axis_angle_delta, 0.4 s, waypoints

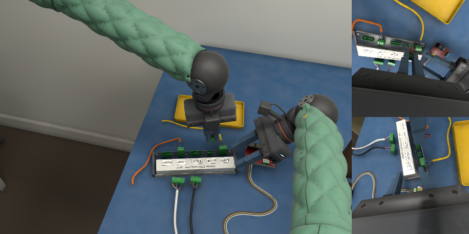R 839 176 53, -66 26 -70, 37 93 0, 41. L 789 230 93, 14 -5 -99, 92 -35 15, 10. Camera 496 -177 728, 28 59 -75, 91 -42 1

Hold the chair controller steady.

right position: 0.0 0.0 0.1; rotation: 0.15 -0.49 0.86 0.8
left position: 0.4 0.5 -0.7; rotation: 0.32 0.95 -0.03 8.4; gripper: 0.0
